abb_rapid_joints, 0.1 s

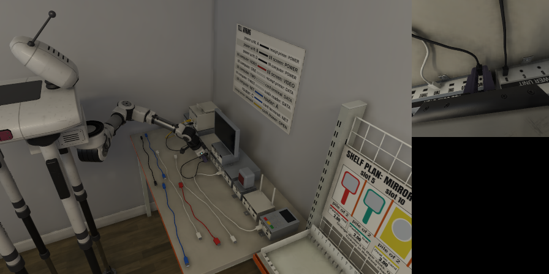R joints -63 92 108 103 -68 -54 -49, 814 112 835, 43 0 -90, 1 100 1, 12. Torso joints 666. Base. Camera 290 -1094 1850, 34 77 -55, 92 -40 0
MoveAbsJ [-62.9,91.9,107.7,102.9,-67.9,-54.1,-48.6], vmax, fine, tool0;
g_MoveTo 11.8;
Set_torso [665.9];
Set_base [0.0,0.0,0.0];

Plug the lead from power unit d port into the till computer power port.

MoveAbsJ [-62.1,91.8,107.5,102.0,-69.0,-54.6,-48.0], vmax, fine, tool0;
g_MoveTo 0.0;
